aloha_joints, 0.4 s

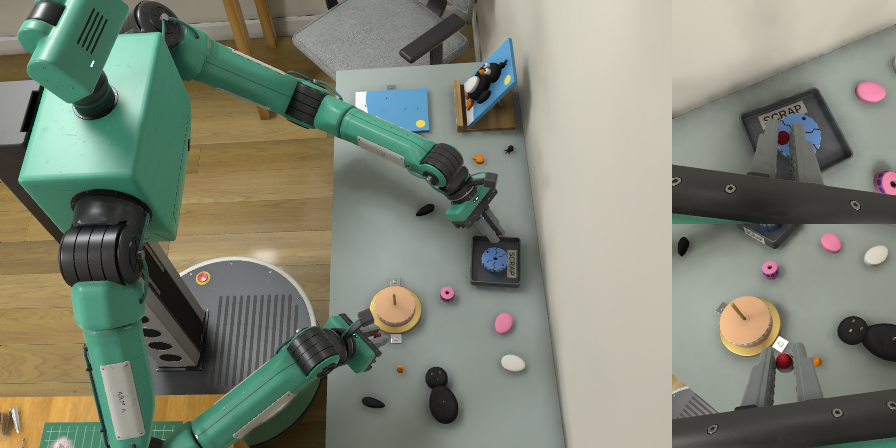R joints 1 48 -13 124 -126 64 -8, 512 -267 141, 50 43 -75, 66 -75 0, 17. L joints 42 8 -44 70 -147 54 0, 769 -13 86, 55 -42 -72, -60 -80 0, 12. Torso joints 727. Base. Camera 597 -815 1521, -11 50 -86, 99 2 -11
[0.740, 0.132, -0.760, 1.215, -2.568, 0.940, -0.005, 0.11, 0.025, 0.834, -0.223, 2.164, -2.199, 1.114, -0.137, 0.16, 0.727, 0.000, 0.000, 0.000]

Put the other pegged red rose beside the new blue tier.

[0.637, 0.318, -0.713, 1.418, -2.523, 0.960, 0.010, 0.10, 0.025, 0.835, -0.223, 2.163, -2.199, 1.113, -0.137, 0.00, 0.728, 0.000, 0.000, 0.000]
